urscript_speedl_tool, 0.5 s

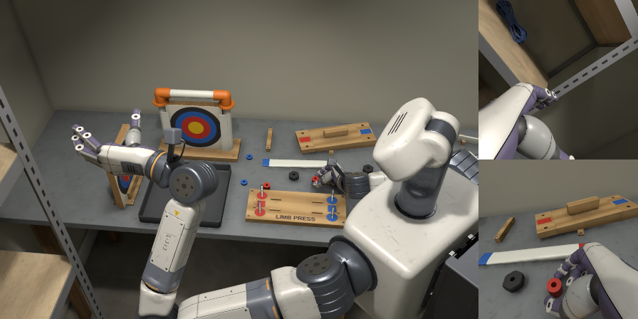R 211 1254 1185, -66 71 26, 37 0 93, 15, tips 15 25 124, 16 67 125, 6 43 74, -10 40 66, -22 39 60. L -281 611 744, -40 -9 91, 91 0 40, 96, tips 15 12 123, 21 -106 124, 4 -106 125, -13 -107 122, -28 -104 102. Base. Camera 2091, -3 70 72, 100 4 0

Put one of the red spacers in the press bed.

speedl(in_tool([0.003, 0.000, -0.002, 0.00, 0.00, 0.00]), a=5) # right
rq_move(255) # right
set_thumb([0.000, 0.007, -0.002]) # right
set_index([0.000, -0.010, -0.003]) # right
set_middle([0.000, -0.002, -0.003]) # right
set_ring([0.000, 0.000, 0.000]) # right
set_little([0.000, 0.000, 0.000]) # right
speedl(in_tool([0.000, 0.000, 0.000, 0.00, 0.00, 0.00]), a=5) # left
rq_move(0) # left
set_thumb([0.000, 0.000, 0.000]) # left
set_index([0.000, 0.000, 0.000]) # left
set_middle([0.000, 0.000, 0.000]) # left
set_ring([0.000, 0.000, 0.000]) # left
set_little([0.000, 0.000, 0.000]) # left
set_base([0.000, 0.000, 0.000])
